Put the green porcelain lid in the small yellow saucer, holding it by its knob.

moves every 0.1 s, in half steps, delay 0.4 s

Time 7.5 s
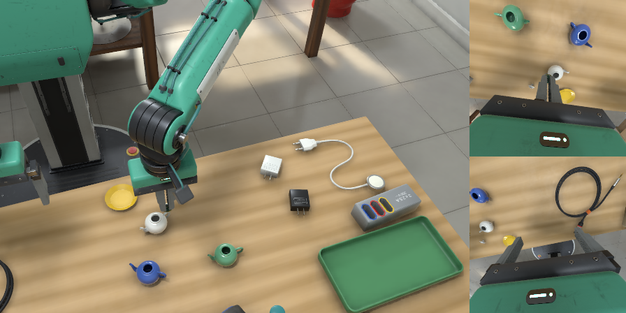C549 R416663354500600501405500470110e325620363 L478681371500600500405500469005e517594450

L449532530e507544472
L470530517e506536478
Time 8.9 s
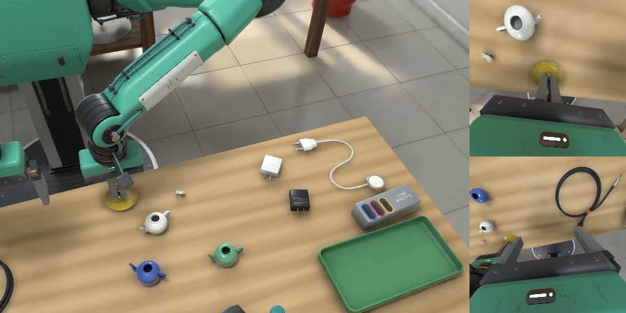C549 R416663354500600501405500470110e325620363 L453696386500600500405500470005e518604442

hold
L498498500500500500511
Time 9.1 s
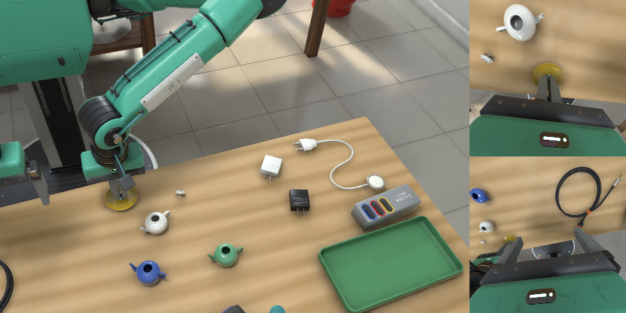C549 R416663354500600501405500470110e325620363 L454697386500600500405500470005e518604442

hold
hold
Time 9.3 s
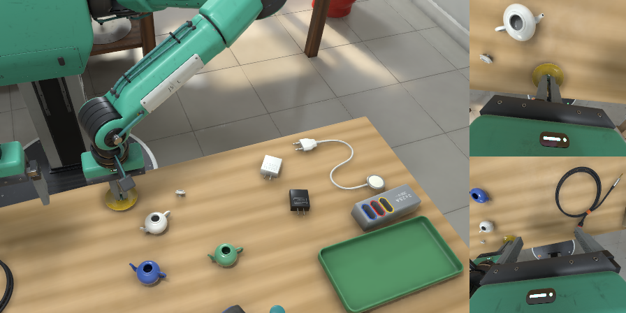C549 R416663354500600501405500470110e325620363 L454697386500600500405500469005e518605442

hold
L500492502500500500524
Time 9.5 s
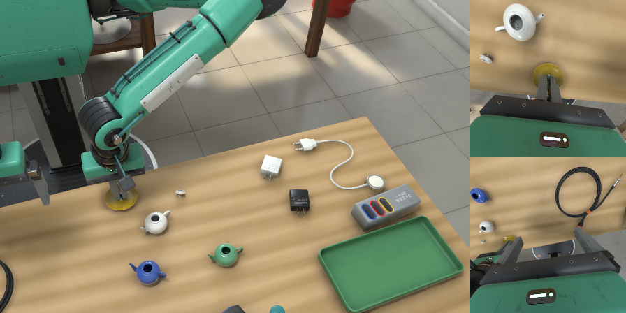C549 R416663354500600501405500470110e325620363 L454697386500600500405500469005e518605442

L500482502
L498464502498500500540
L498442502500500500540
